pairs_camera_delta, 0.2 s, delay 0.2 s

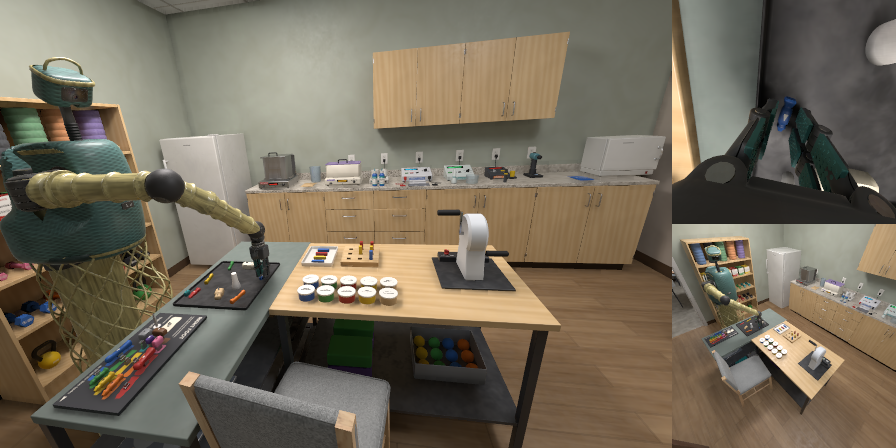R -375 247 1445, 6 94 33, -95 -4 30, 27. Base. Camera 712, -6 -94 -33

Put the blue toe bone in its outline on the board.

position x=+1 y=+9 z=+3 rotation rx=+0.1 ry=+0.9 rz=+0.3 | base forward=+0 left=+0 turn_left=+0.0
